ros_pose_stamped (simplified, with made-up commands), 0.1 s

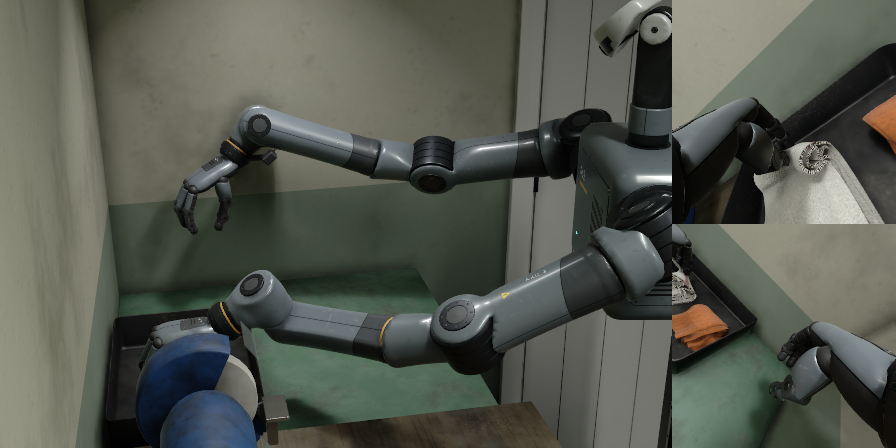R 807 -276 1034, 9 5 -100, 90 43 10, 35, tips 17 21 124, 26 73 125, 6 73 125, -15 73 121. L 828 106 919, 39 9 -92, -90 -18 -40, 4, tips 6 -33 123, 24 -50 124, 6 -56 127, -13 -53 123. Base. Camera 480 1431 1732, 4 -92 -38, -100 -3 -2
right_pose: {position: {x: 0.8065, y: -0.2758, z: 1.0341}, orientation: {x: 0.533, y: 0.844, z: 0.042, w: 0.025}}
right_gripper: {position: 0.0354}
right_thumb: {thumb_x: 0.0172, thumb_y: 0.0209, thumb_z: 0.1237}
right_index: {index_x: 0.0259, index_y: 0.0726, index_z: 0.1246}
right_middle: {middle_x: 0.0056, middle_y: 0.0729, middle_z: 0.1248}
right_ring: {ring_x: -0.0149, ring_y: 0.0727, ring_z: 0.1207}
left_pose: {position: {x: 0.8277, y: 0.1061, z: 0.9193}, orientation: {x: -0.758, y: 0.620, z: -0.126, w: 0.161}}
left_gripper: {position: 0.0038}
left_thumb: {thumb_x: 0.0064, thumb_y: -0.0326, thumb_z: 0.1229}
left_index: {index_x: 0.0237, index_y: -0.0496, index_z: 0.1242}
left_middle: {middle_x: 0.0056, middle_y: -0.0561, middle_z: 0.1274}
left_ring: {ring_x: -0.0131, ring_y: -0.0531, ring_z: 0.1226}
base: {forward: 0.0000, left: 0.0000, turn_left: 0.000}

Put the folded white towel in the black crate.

right_pose: {position: {x: 0.8064, y: -0.2759, z: 1.0342}, orientation: {x: 0.533, y: 0.844, z: 0.042, w: 0.024}}
right_gripper: {position: 0.0358}
right_thumb: {thumb_x: 0.0171, thumb_y: 0.0210, thumb_z: 0.1236}
right_index: {index_x: 0.0261, index_y: 0.0734, index_z: 0.1246}
right_ring: {ring_x: -0.0153, ring_y: 0.0727, ring_z: 0.1207}
left_pose: {position: {x: 0.8383, y: 0.1086, z: 0.9017}, orientation: {x: -0.753, y: 0.621, z: -0.137, w: 0.169}}
left_gripper: {position: 0.0000}
left_thumb: {thumb_x: 0.0217, thumb_y: -0.0740, thumb_z: 0.1037}
left_index: {index_x: 0.0222, index_y: -0.0299, index_z: 0.1135}
left_middle: {middle_x: 0.0056, middle_y: -0.0389, middle_z: 0.1176}
left_ring: {ring_x: -0.0128, ring_y: -0.0439, ring_z: 0.1182}
base: {forward: 0.0001, left: 0.0000, turn_left: 0.000}
